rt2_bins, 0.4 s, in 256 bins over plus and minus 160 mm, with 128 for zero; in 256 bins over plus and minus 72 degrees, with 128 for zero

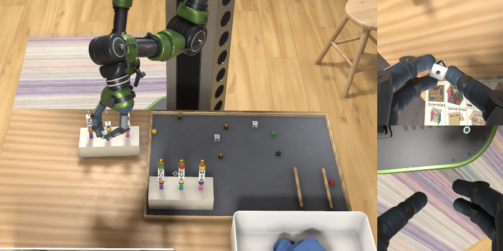R 73 -199 505, 0 0 -100, 100 0 0, 27, tips 0 -23 145, 12 22 147, -12 22 147. L 636 261 1008, 41 -12 -90, -17 96 -21, 7, tips 0 13 145, 12 -14 147, -12 -9 146. Base. Camera 1283 1043 2102, -54 -42 -73, -63 78 2

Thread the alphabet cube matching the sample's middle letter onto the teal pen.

0 128 128 128 128 128 128 200 128 128 128 128 128 128 128 128 128 109 100 127 136 143 105 255 128 128 128 128 128 128 128 128 128 128 128 128
